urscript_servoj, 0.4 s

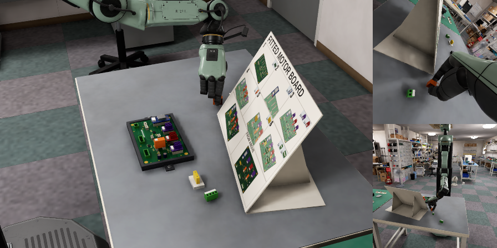R joints -3 45 35 -31 -100 121, 683 -84 33, 0 1 -100, -48 -88 -1, 0, tips 19 42 148, 21 70 150, 8 52 84, -13 49 75. Torso joints 702. Base. Camera 160 -1238 819, 28 77 -57, 93 -36 -4
servoj([-0.0489, 0.7922, 0.6055, -0.5437, -1.7405, 2.1176])
rq_move(254)
set_thumb([0.019, 0.042, 0.148])
set_index([0.021, 0.070, 0.150])
set_middle([0.008, 0.052, 0.084])
set_ring([-0.013, 0.049, 0.075])
set_torso([0.702])
set_base([0.000, 0.000, 0.0000])

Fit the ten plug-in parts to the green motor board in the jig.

servoj([-0.0435, 0.7043, 0.9164, -0.5920, -1.9120, 1.9665])
rq_move(255)
set_thumb([0.020, 0.050, 0.146])
set_index([0.022, 0.062, 0.147])
set_middle([0.008, 0.052, 0.078])
set_ring([-0.014, 0.050, 0.070])
